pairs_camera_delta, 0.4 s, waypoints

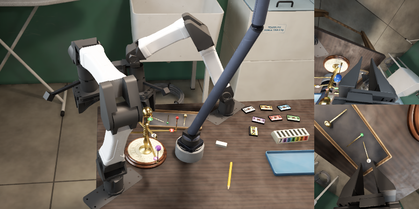R -23 24 1500, 10 84 53, -49 50 -71, 27. L -259 12 1265, -4 64 77, -40 -72 57, 24. Camera 946, 4 -80 -59

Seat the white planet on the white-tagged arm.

R: position x=-3 y=+14 z=+4 rotation rx=+0.4 ry=-3.4 rz=-2.8 | L: position x=+0 y=+0 z=+0
